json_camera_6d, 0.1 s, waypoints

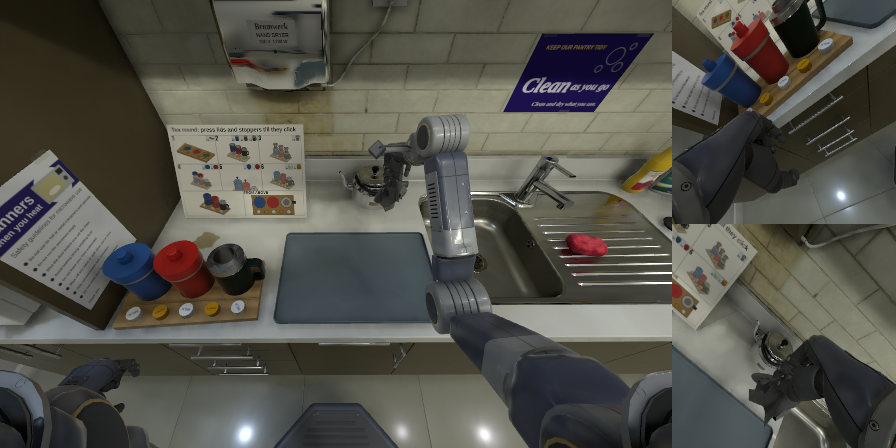R 141 -116 662, -2 59 81, -18 -79 58, 0, tips 15 39 125, 22 50 126, 4 50 126, -13 47 122, -28 49 109. L -432 340 523, 0 66 75, 0 75 -66, 29, tips 15 -16 124, 15 -77 125, 6 -43 74, -10 -40 66, -22 -39 59. Base. Head 0 49. Camera 651, 0 -66 -75
{"right": {"position": [0.141, -0.116, 0.662], "rotation": [-0.984, 0.134, -0.121, -0.179, -0.795, 0.580], "gripper": 0.000, "thumb": [0.015, 0.039, 0.125], "index": [0.022, 0.050, 0.126], "middle": [0.004, 0.050, 0.126], "ring": [-0.013, 0.047, 0.122], "little": [-0.028, 0.049, 0.109]}, "left": {"position": [-0.432, 0.340, 0.523], "rotation": [1.000, -0.004, -0.001, 0.002, 0.754, -0.657], "gripper": 0.029, "thumb": [0.015, -0.016, 0.124], "index": [0.015, -0.077, 0.125], "middle": [0.006, -0.043, 0.074], "ring": [-0.010, -0.040, 0.066], "little": [-0.022, -0.039, 0.059]}, "base": [0.000, 0.000, 0.000], "head": [0.000, 0.851]}

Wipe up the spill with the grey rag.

{"right": {"position": [0.141, -0.115, 0.662], "rotation": [-0.984, 0.132, -0.119, -0.177, -0.799, 0.574], "gripper": 0.000, "thumb": [0.022, 0.084, 0.097], "index": [0.018, 0.022, 0.111], "middle": [0.005, 0.034, 0.118], "ring": [-0.013, 0.047, 0.122], "little": [-0.028, 0.049, 0.109]}, "left": {"position": [-0.432, 0.341, 0.524], "rotation": [1.000, -0.011, 0.003, 0.010, 0.755, -0.656], "gripper": 0.029, "thumb": [0.015, -0.016, 0.124], "index": [0.015, -0.077, 0.125], "middle": [0.006, -0.043, 0.074], "ring": [-0.010, -0.040, 0.066], "little": [-0.021, -0.039, 0.060]}, "base": [0.000, 0.078, 0.002], "head": [0.001, 0.846]}
